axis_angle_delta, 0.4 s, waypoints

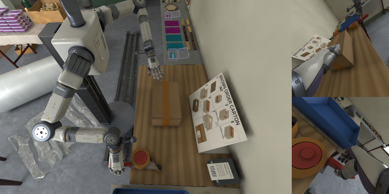R 251 -585 844, 0 0 -100, 9 -100 0, 31, tips 15 23 125, 21 69 125, 4 69 125, -12 70 122, -28 72 109. L 432 39 911, 8 -27 -96, -28 92 -28, 30, tips 56 -104 74, 27 -144 97, 5 -154 102, -18 -145 97, -40 -123 85. Base. Camera 428 -713 1719, -5 56 -82, 100 2 -5

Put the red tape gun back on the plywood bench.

right position: 0.0 0.4 -0.8; rotation: -0.22 -0.31 -0.92 0.2; gripper: 1.9; thumb: 0.0 0.8 -0.1; index: 0.0 -0.2 0.0; middle: 0.0 -0.4 0.0; ring: 0.0 -0.8 0.0; little: 0.0 -0.8 0.0
left position: -0.1 0.0 0.0; gripper: 3.0; thumb: 0.0 0.0 0.0; index: 0.0 0.1 0.0; middle: 0.0 0.1 0.0; ring: 0.0 0.1 0.1; little: 0.0 0.0 0.0
base: 0.0 0.0 0.0
